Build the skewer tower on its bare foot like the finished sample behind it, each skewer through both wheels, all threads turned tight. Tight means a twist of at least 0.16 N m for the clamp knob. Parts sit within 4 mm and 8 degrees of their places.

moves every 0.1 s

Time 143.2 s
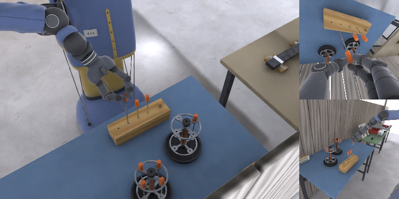C553 R474728425558577475567471568003t500486676i515517678m485506676e314653461

R514468473500502500500e512491501
R519467472500503499500e518490499
R522469473500503499500t500504499e523490498
R527471476500503500500e528490496
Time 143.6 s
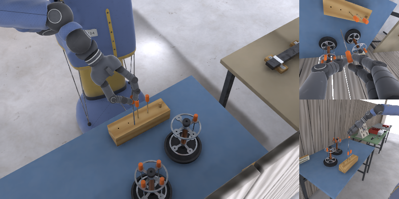C553 R480716414558577474569470566004t500485677i515516678m485507677e323648461

R531475479500503500500e532490495
R536479482e535490494
R539483486500502499500e538491494
R544486489500503499500t500503499e542493493
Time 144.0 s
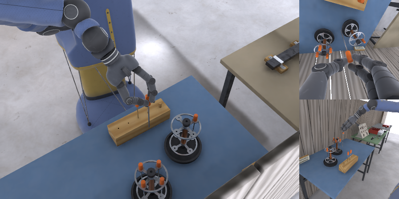C553 R495708405557578473571470563003t500486677i515516678m485507677e339643459

R548489492499503499500e546494493
R551491494499503499500e548495494
R552493495500503499500e550497495
R552493496500503499500e551499496
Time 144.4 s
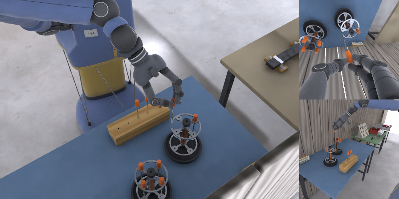C553 R519704401556578471574469560004t500486677i515516678m485507677e360640457

R551494496e550500497
R545497497499502499500e544503497
R536502498499502499500e536505496
R521508499e520507494
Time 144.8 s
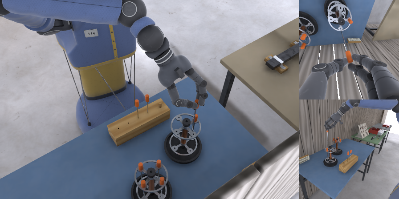C553 R536704399556577470575469558004t500486677i515516678m485507677e379640457

R508512500e507508493
R501509501e501507494
Re500504496
hold
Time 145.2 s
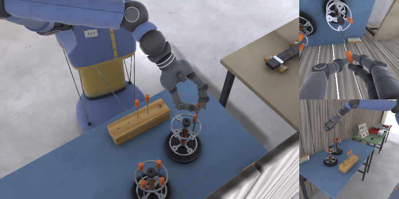C553 R537707399556577469575468558004t500486677i515516678m485507677e381641455

R502499503500500500500
hold
R501500503499500501500
R501501504497500501500
